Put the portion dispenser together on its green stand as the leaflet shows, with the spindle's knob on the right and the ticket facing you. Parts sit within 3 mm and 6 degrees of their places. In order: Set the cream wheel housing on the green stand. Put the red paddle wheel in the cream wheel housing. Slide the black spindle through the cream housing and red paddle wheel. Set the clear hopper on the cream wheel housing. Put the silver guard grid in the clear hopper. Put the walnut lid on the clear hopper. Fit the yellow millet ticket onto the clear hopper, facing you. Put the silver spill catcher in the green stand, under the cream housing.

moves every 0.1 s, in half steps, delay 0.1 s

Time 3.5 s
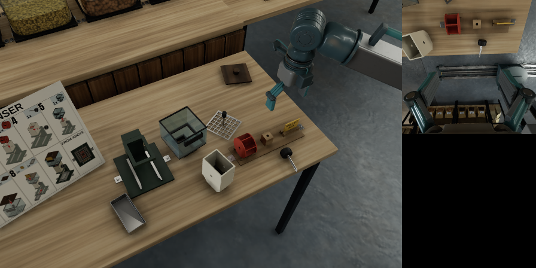C552 R558668412500600500588500548096e581617404

hold
B500503500
B500510500
B500520500
B500530501
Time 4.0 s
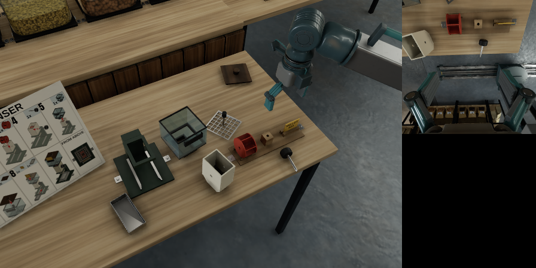C552 R555668410500600500588500548096e577617402

B500540501
B501548501
B501555501
B500561501
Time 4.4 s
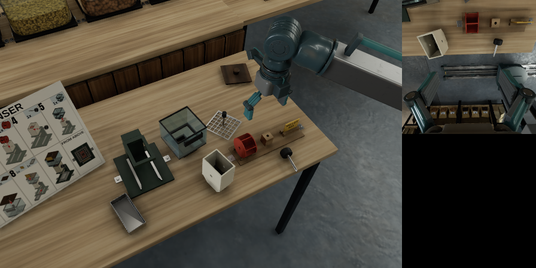C552 R537669401500600500587500549096e560617392

B500566501
B501569501
B501570501
B501570501
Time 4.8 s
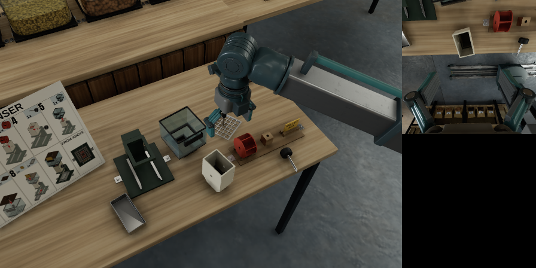C552 R511669386500600500587500549096e535617378

B501568501
B500565501
B500561501
B501555501
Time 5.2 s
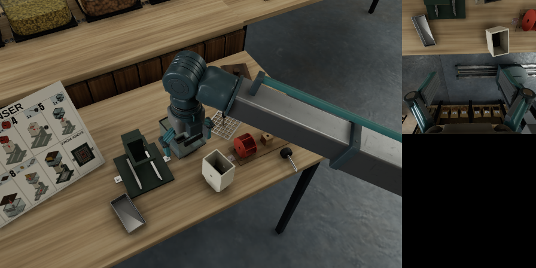C552 R487668371500600500587500549096e510617364

B501548501
B501540500
B501531500
B500521500
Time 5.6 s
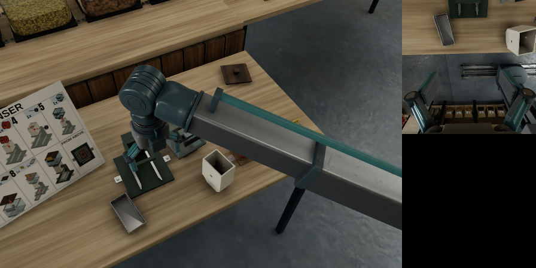C552 R471669363500600500587500549096e494617355

B500510500
hold
hold
hold
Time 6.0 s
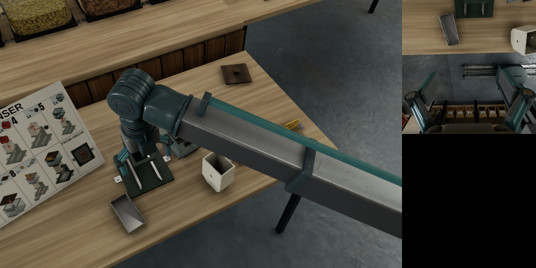C552 R469668362500600500587500549096e492617354

hold
hold
hold
hold
R519506512500498500500
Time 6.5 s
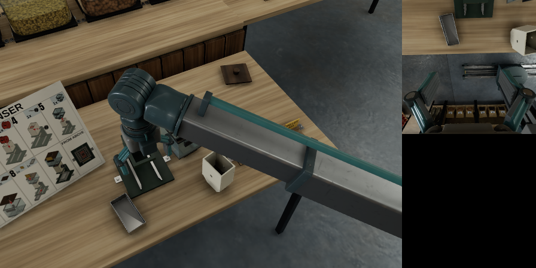C552 R469668362500600500587500549096e492617354

R543514526500496500500
R571528541500492500500
R587540550500490500500
R596550556500488500500
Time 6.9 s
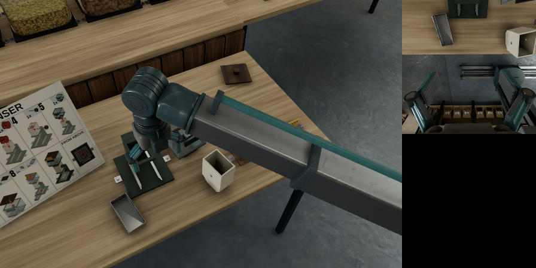C552 R478672367500600500585500552096e501620358

R598556559500488500500
R598560559500486500500
R597564557500486500500
R597566557500486500500
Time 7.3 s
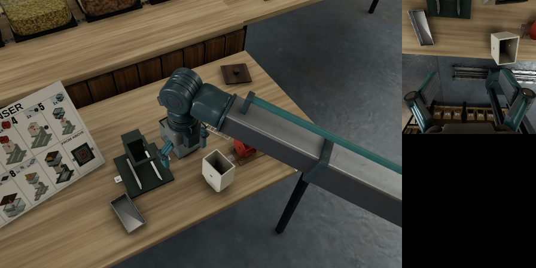C552 R494682377500600500581500559096e516629366

R594568554500488500500
R590574553501488499500
R583580548501490499500
R562578538501492499500
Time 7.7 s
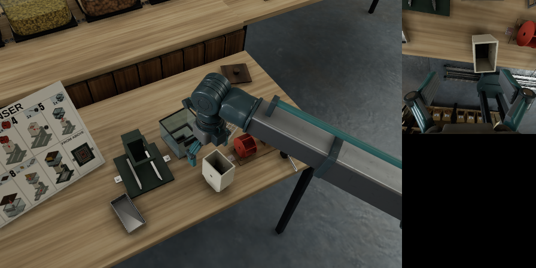C552 R509694385500600500577500564096e531640373

R542570524
R521548511
hold
hold
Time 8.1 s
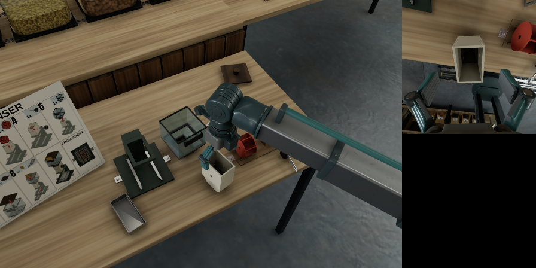C552 R514703388500600500575500566096e535648376

hold
hold
R499516501500500500476
R497530500
R497544500
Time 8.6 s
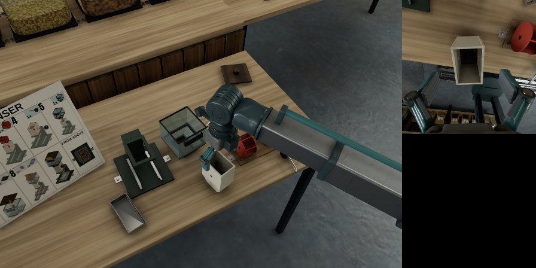C552 R514705389500600500575500566089e535650376

R497546500
R500540500
R500528500
R500518500
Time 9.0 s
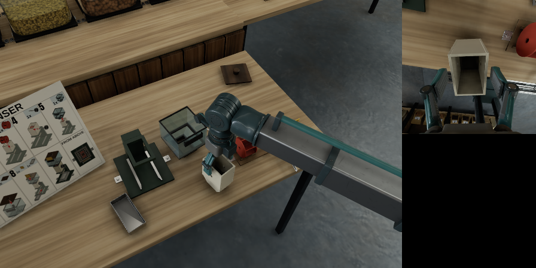C552 R514712389500600500575500566072e535655376

hold
hold
R500500500500500500460
R500500500500500500460
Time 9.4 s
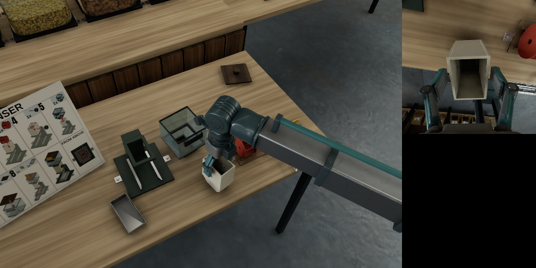C552 R514713389500600500575500566072e535656376

R500500500500500500460
R500500500500500500460
R500500500500500500460
R500500500500500500490
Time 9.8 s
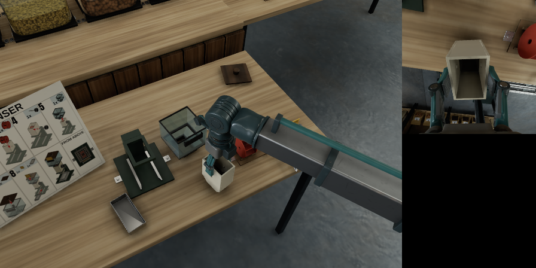C552 R514713389500600500575500566056e535656376

R500500500500500500490
R500500500500500500490
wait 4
R500476500
R497452500500502500500
R485418495500504500500
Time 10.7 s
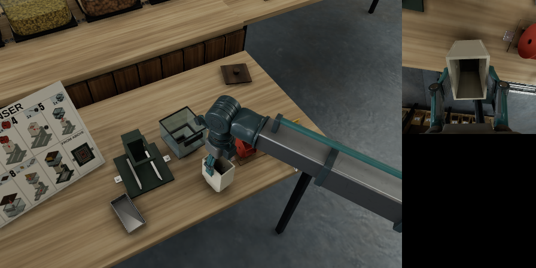C552 R514711389500600500575500566055e535654376

R469400490500508500500
R447392484500510500500
R427398481500510500500
R407410480500510500500
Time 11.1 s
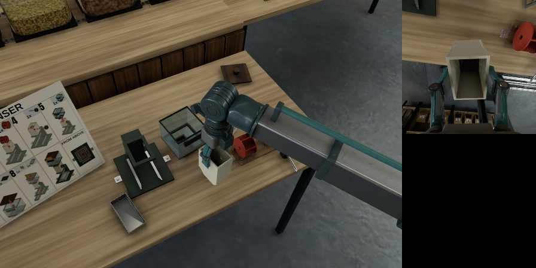C552 R508696387500600500578500562055e528640374

R394422484500510500500
R384436490499512501500
R377446500499512501500
R375458516500512500500
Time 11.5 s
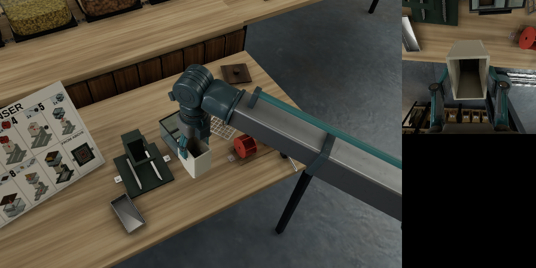C552 R491683385500600500582500557055e511629374

R373466528500510500500
R377476544500510500500
R382486555500510500500
R390502567501510501500
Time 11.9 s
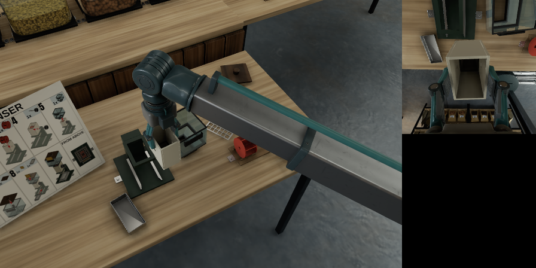C552 R471678389501600500585500552055e490625380

R400516572501510501500
R426532558
R453542538
R480536516
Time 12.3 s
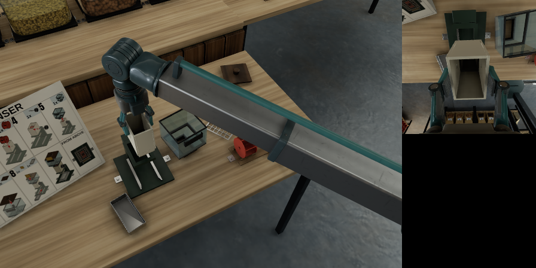C552 R455681400500600500588500548055e477628389

hold
R499506501
hold
hold
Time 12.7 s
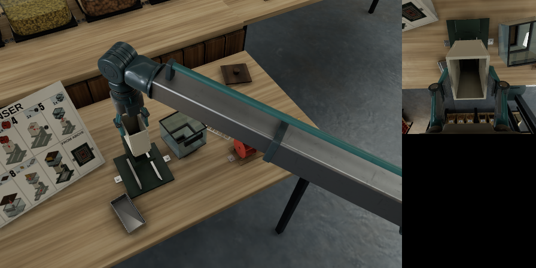C552 R454684401500600500588500548055e476631390

R500512500
R500524500497500500500
R500534500
R500536500
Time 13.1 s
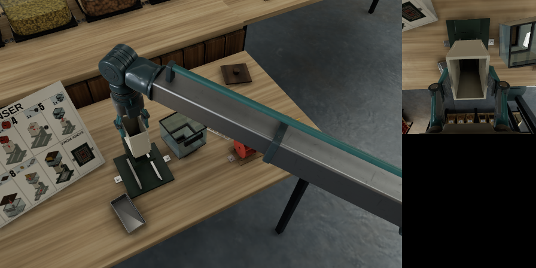C552 R454687401500600500588500548055e476633391

R500536500
R500534500
R500528500
R500520500
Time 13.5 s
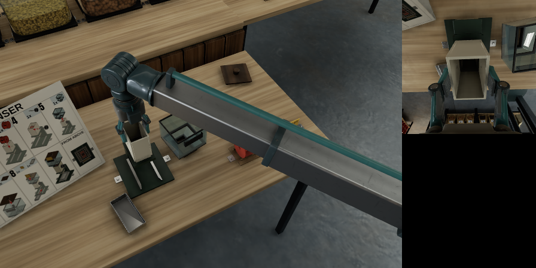C552 R454693401500600499588500548055e476638391

R500512500
hold
hold
R500502500500500500517
hold
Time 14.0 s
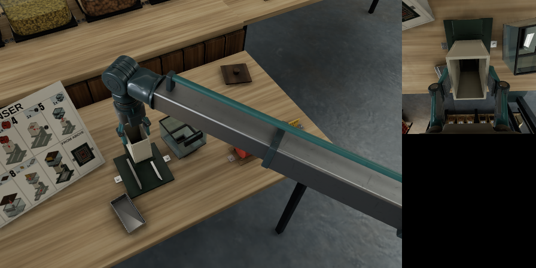C552 R454694401500600500588500548055e476640391

hold
R500502500
hold
hold
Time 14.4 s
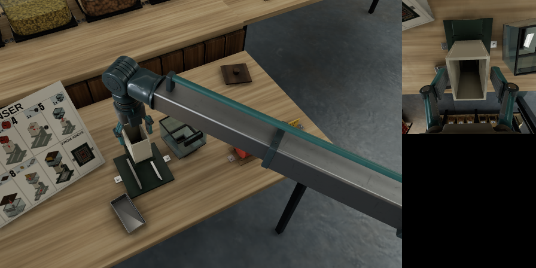C552 R454695401500600499588500548072e476640391

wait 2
R500474500
R503448500500498500460
R514424503500488500460
R534418507500476500460
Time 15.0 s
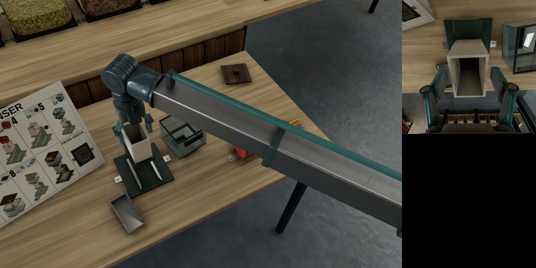C552 R454690401500600499588500548072e476634391

R572438515500458500460
R605466522499444501460
R631496529497434500470
R640516530497428500500
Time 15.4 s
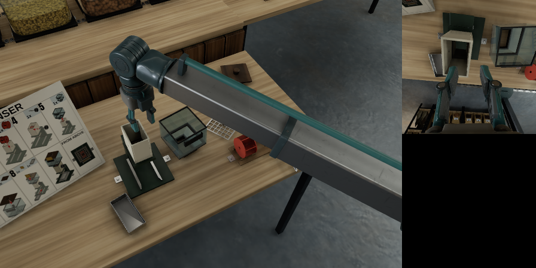C552 R466681404500600499574501568024e490628393

R640530530497426500500
R640538530499424501500
R638544530499422501500
R636550529499422501500
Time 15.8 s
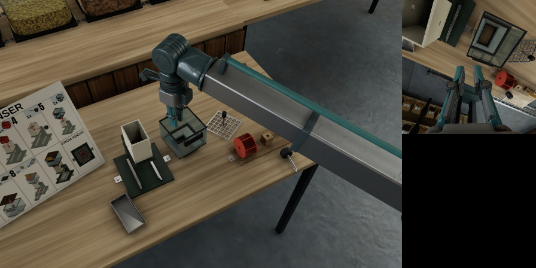C552 R489685409500600498540502592016e512633397

R635554530497422500500
R633558529499422499500
R632562530499424499500
R629566527499426501500
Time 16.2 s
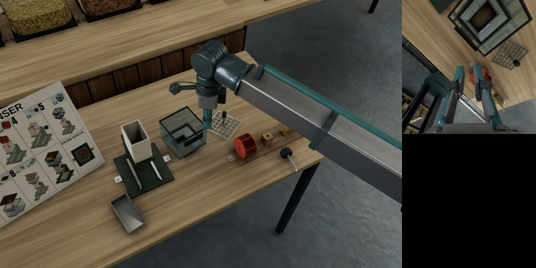C552 R511694414501600497497503600016e533641401

R626570527499430501500
R619576525499436501500
R594578519500454500500
R565574514500474500500
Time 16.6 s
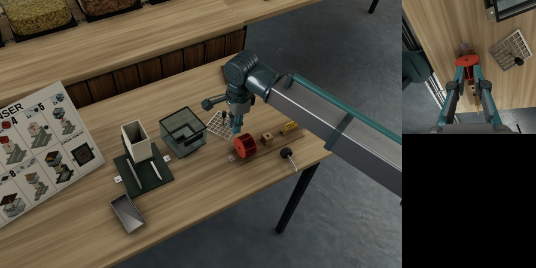C552 R531706418501600496459504591016e551652404

R537552507
hold
hold
hold
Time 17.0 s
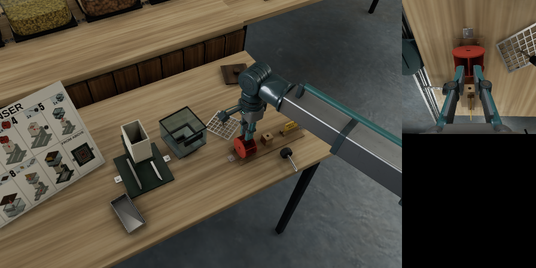C552 R538714419502600496452504588016e555658404

hold
R500514500
R500526500
R500538500
R500540500
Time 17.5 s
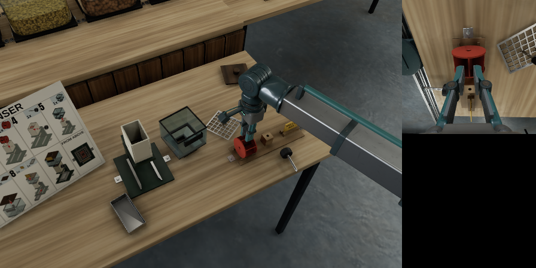C552 R538717419502600496453504588016e555660404

R501534499
R501526499
hold
hold
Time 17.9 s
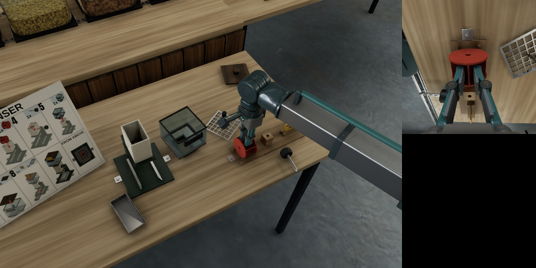C552 R538722419502600496453504588016e555665404

hold
R500500500500500500485
hold
hold
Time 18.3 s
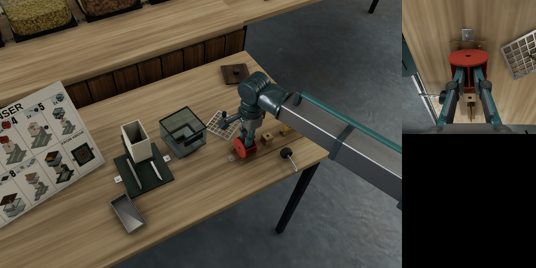C552 R538722419502600496453504588013e555665404

hold
hold
hold
hold
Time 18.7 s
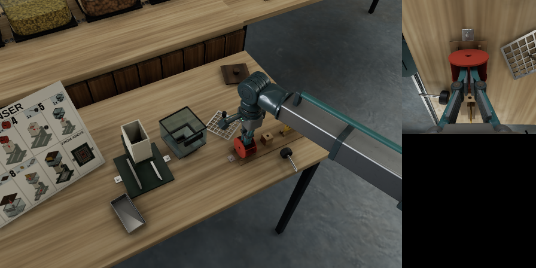C552 R538722419502600496453504588002e555665404

hold
R500476500
R497450500
R487416498501500501500
R475394493500500503500
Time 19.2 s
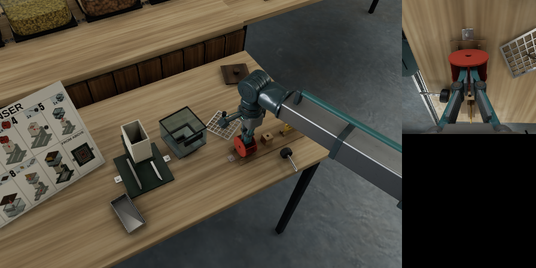C552 R538718419502600496453504588002e555659404

R452382490
R434380485498500504500
R414386481498500504500
R403394481500500506500
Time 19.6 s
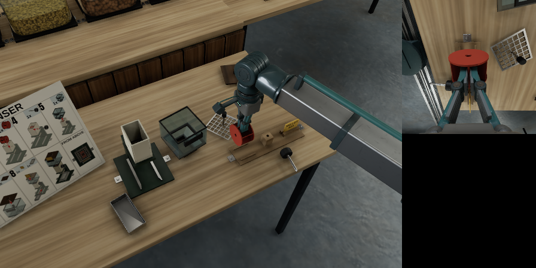C552 R530699417500600496452503588002e547642403

R393404477498500507500
R388410476
R382418473498500507500
R378422475
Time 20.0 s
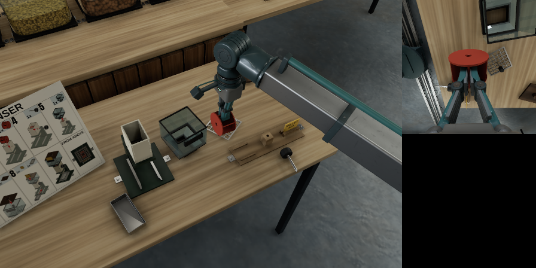C552 R512683414497600496452502588002e532629401

R374428473498500507500
R371434473
R368442473498500507500
R365448473
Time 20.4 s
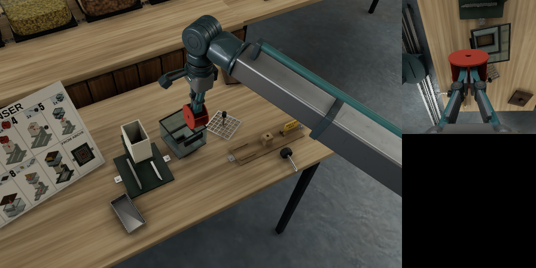C552 R492672409494600495452501588002e513619398

R362456470498500507500
R362468470
R367490471500500506500
R378514475
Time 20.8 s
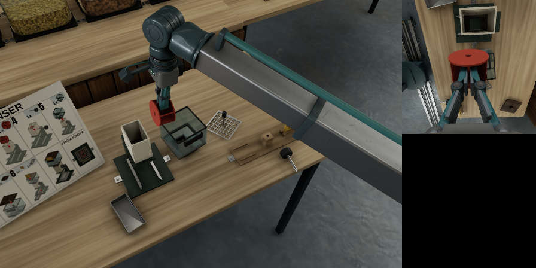C552 R469665405491599494452501588002e493613395

R411540481
R449552490500500503500
R479542495
hold
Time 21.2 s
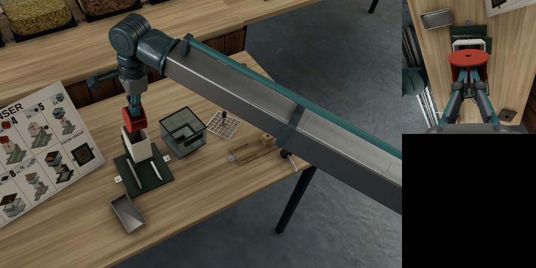C552 R455671402489599495452500588002e483619393

hold
hold
hold
R501506501
R501510501499500499500
